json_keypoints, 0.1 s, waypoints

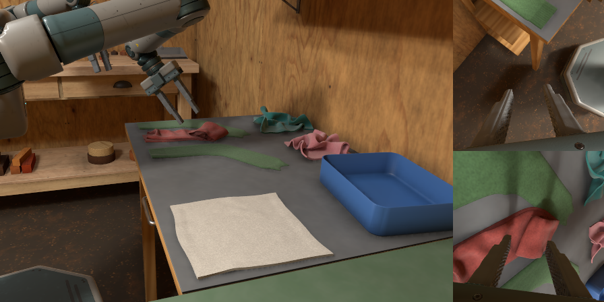R 591 -37 868, 45 -40 -80, 60 -52 60, 56. L 422 335 970, 19 -29 -94, -82 -57 0, 48. Base. Camera 76 -1135 1203, 48 80 -35, 86 -51 3
{"right": {"points": [536.4, 10.2, 964.0, 567.8, -17.6, 845.2, 613.7, -57.4, 891.1]}, "left": {"points": [398.4, 369.4, 1083.1, 393.6, 315.6, 970.7, 449.6, 354.6, 970.3]}, "base": [0.0, 0.0, 0.000]}

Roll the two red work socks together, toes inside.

{"right": {"points": [562.3, -12.0, 992.9, 565.3, -14.4, 865.3, 626.2, -67.6, 897.4]}, "left": {"points": [398.2, 370.1, 1082.5, 393.4, 316.4, 970.0, 449.5, 355.4, 969.7]}, "base": [0.1, 0.1, 0.000]}
